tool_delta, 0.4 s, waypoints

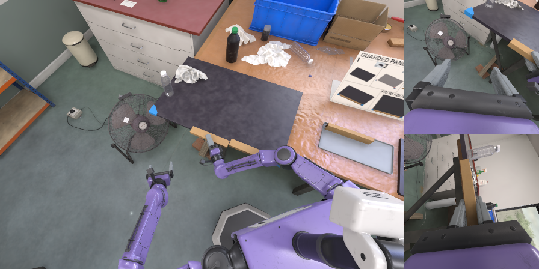R -1 995 471, -34 -1 94, 1 -100 -1, 25. L -244 918 277, -13 56 82, 99 0 16, 94. Base. Camera 1823, -3 90 44, 100 4 0

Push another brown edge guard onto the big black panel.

R492501509500500500475 L500500500 B500500500
